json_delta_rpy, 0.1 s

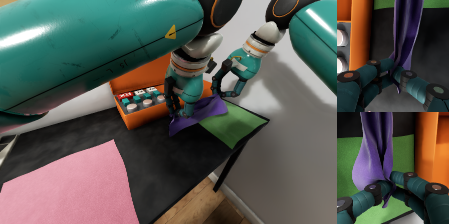R 501 -289 122, 38 13 -92, 87 28 40, 0, tips 0 -10 143, 12 3 145, -12 4 145. L 442 -114 118, 43 -6 -90, -86 -34 -39, 0, tips 0 7 146, 12 -6 148, -12 -4 147. Base. Head -15 35. Camera 193 -23 295, 79 -21 -57, -26 -97 0

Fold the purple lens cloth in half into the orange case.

{"base": {"forward": 8.7, "left": -15.7, "turn_left": -0.3}}
